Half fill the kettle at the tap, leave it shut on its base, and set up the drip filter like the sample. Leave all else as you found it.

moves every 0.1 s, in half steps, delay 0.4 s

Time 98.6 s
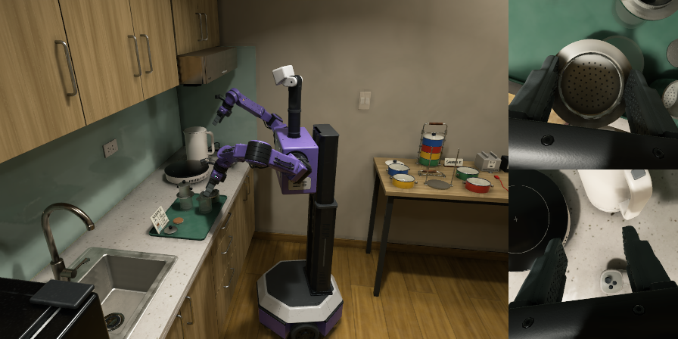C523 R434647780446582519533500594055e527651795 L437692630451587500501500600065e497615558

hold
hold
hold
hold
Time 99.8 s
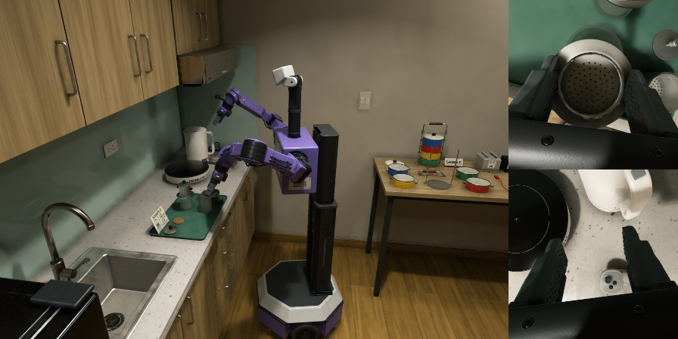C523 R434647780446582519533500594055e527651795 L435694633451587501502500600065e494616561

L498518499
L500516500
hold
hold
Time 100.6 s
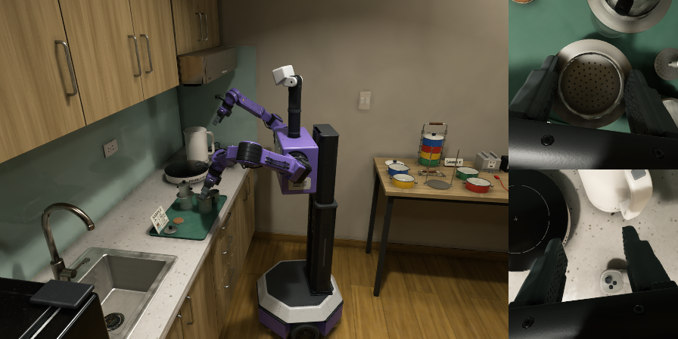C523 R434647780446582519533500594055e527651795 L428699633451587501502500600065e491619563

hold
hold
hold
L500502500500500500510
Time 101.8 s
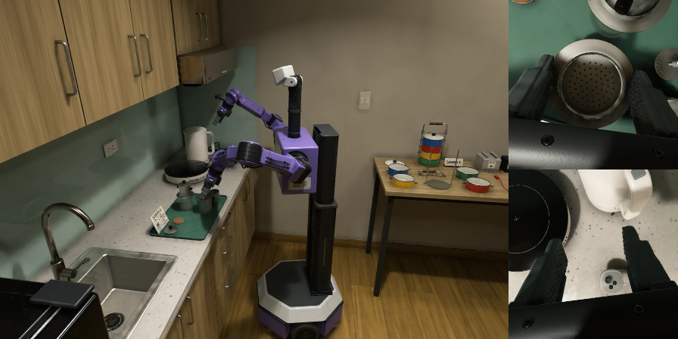C523 R434647780446582519533500594055e527651795 L429699633450587501502500600074e490619563

L563492604500538500500
L570512616500544500500
L567522607500540500500
L555522587500534500500
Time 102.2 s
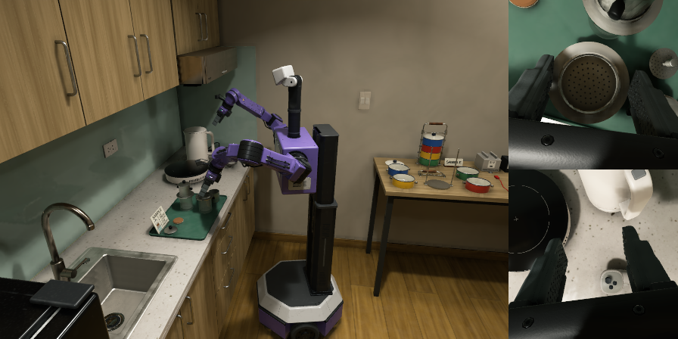C523 R434647780446582519533500594055e527651795 L430693635451587503506500600074e492616564

L537516555
L521508530
hold
hold
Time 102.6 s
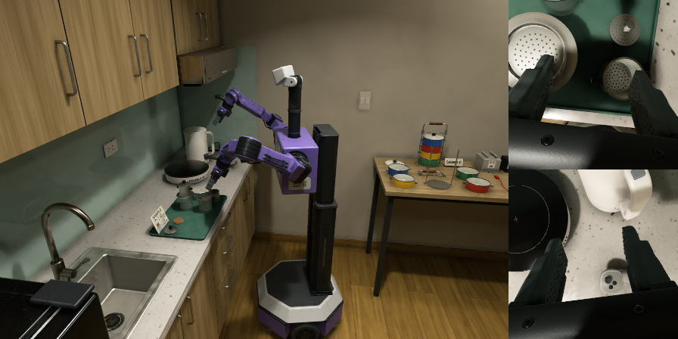C523 R434647780446582519533500594055e527651795 L440694652452587513526501596074e488616571

hold
hold
hold
hold
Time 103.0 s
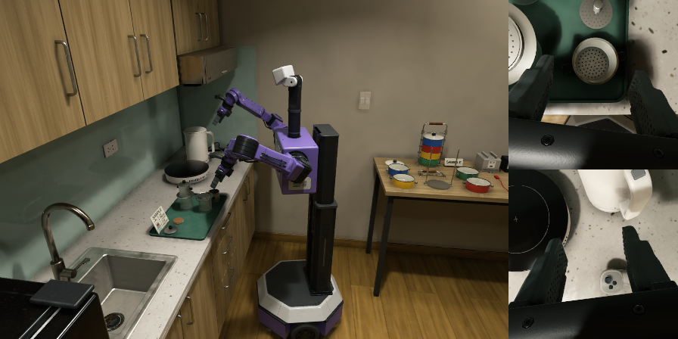C523 R434647780446582519533500594055e527651795 L443696657453587516533501594074e487616573

hold
hold
hold
hold
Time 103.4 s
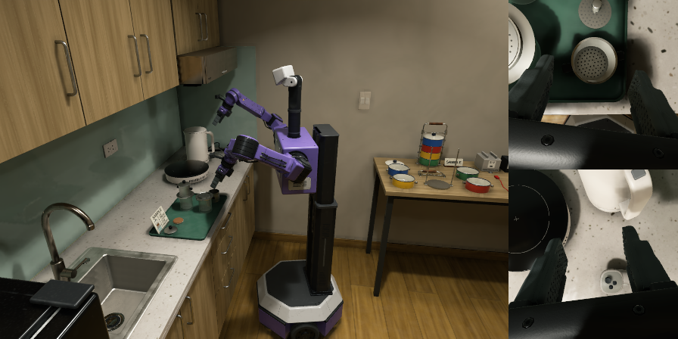C523 R434647780446582519533500594055e527651795 L443696657453587516533500594074e487616573

L493516504500500500492
L486534507
L480550511
L478556511
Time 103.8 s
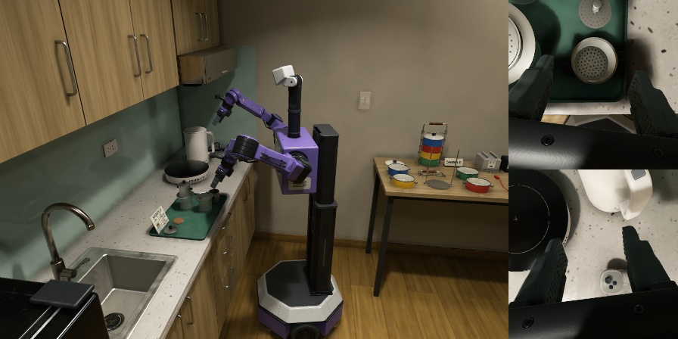C523 R434647780446582519533500594055e527651795 L443696657453587516533500594074e487616573

L480550511
L483542508
L488536505
L489528503
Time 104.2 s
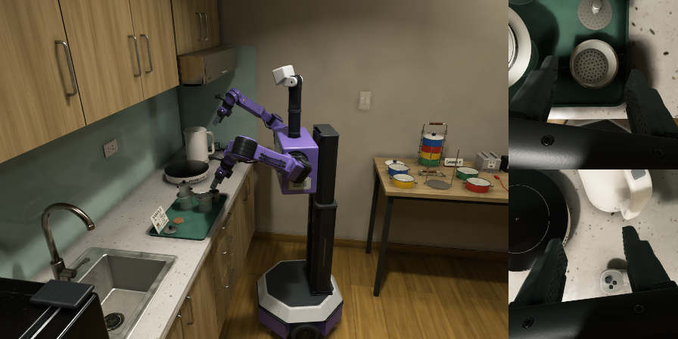C523 R434647780446582519533500594055e527651795 L441701658453587516533500594066e484619575

L493520504
L495512503
hold
hold
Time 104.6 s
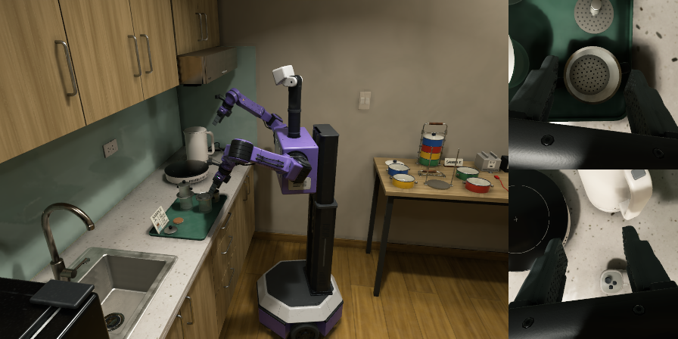C523 R434647780446582519533500594055e527651795 L439708660453587516533500594066e481622578

hold
hold
hold
hold
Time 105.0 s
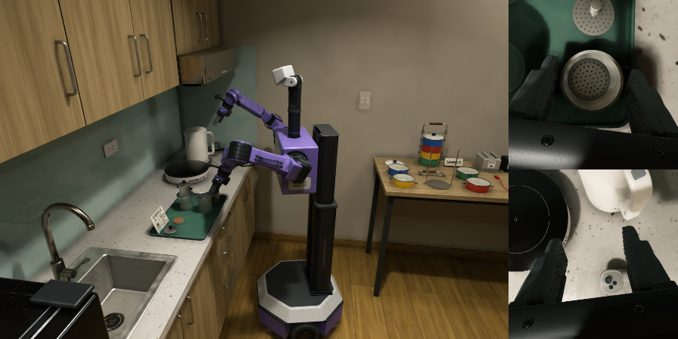C523 R434647780446582519533500594055e527651795 L438709660453587516533500594066e481623578

hold
hold
hold
hold
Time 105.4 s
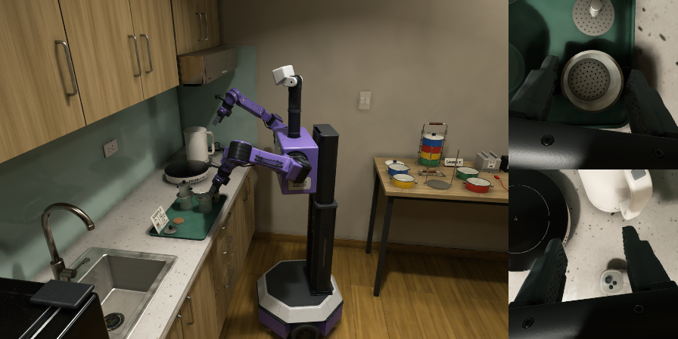C523 R434647780446582519533500594055e527651795 L438709660453587516533500594066e481623578

L501500498500502500496
hold
L501500498500500500496
L500500500
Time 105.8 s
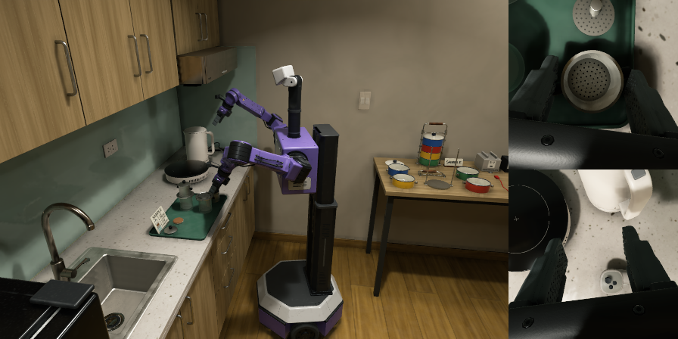C523 R434647780446582519533500594055e527651795 L438709660453587516533500594066e481623578

L500500500500500500496
hold
L500486500500500500496
L500462500500500500505
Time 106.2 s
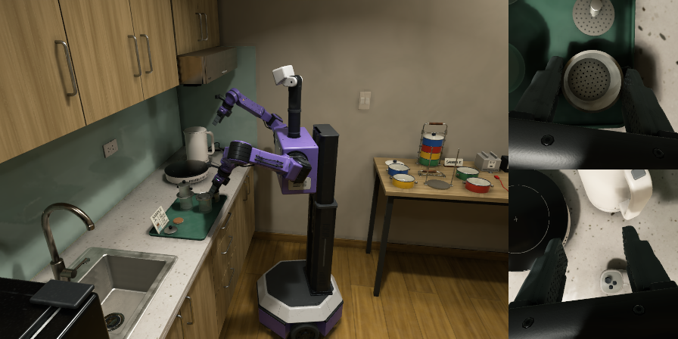C523 R434647780446582519533500594055e527651795 L438709660453587516533500594058e481623578

L500430500
L500398500
L501380490e542446474
L498370475500498500500
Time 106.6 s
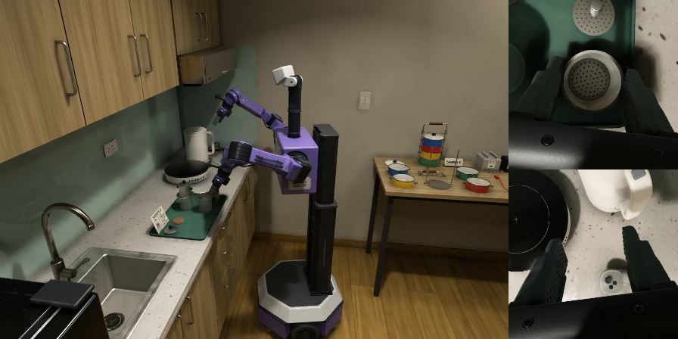C523 R434647780446582519533500594055e527651795 L438708660453587516533500594057e481622578

L498386446
L497418410501494498500
L495454381501494498500
L494480366500492500500
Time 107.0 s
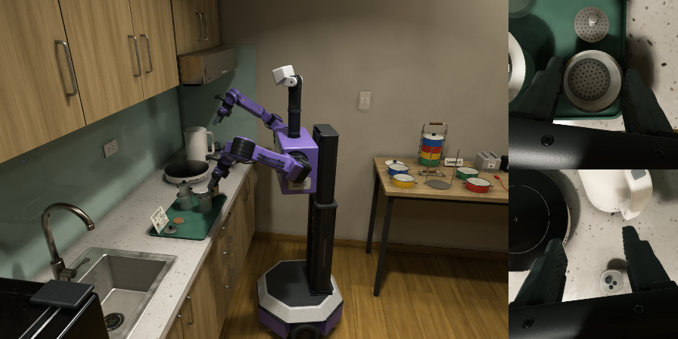C523 R434647780446582519533500594055e527651795 L438694659453587516533500594057e486615574

L491500378500494500500
L489514408500494500500
L488520443
hold
